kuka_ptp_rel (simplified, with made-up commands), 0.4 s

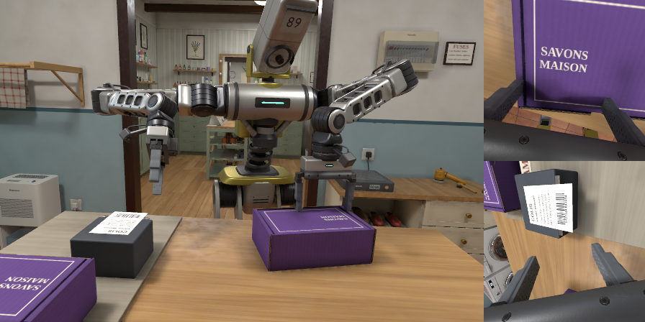R joints 119 93 -121 135 -122 65 -40, 405 -353 146, 60 -5 -80, -80 1 -60, 74. L joints 108 15 -118 93 -74 68 -117, 443 44 91, 1 3 -100, -13 -99 -3, 110. Torso joints 393. Base. Camera 1132 -299 355, -96 19 -21, 19 98 3

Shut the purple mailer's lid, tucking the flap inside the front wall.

R: PTP_REL {A1 -2.19, A2 3.45, A3 0.45, A4 -3.22, A5 -5.22, A6 -1.57, A7 5.43}
L: GRIP(109.9)
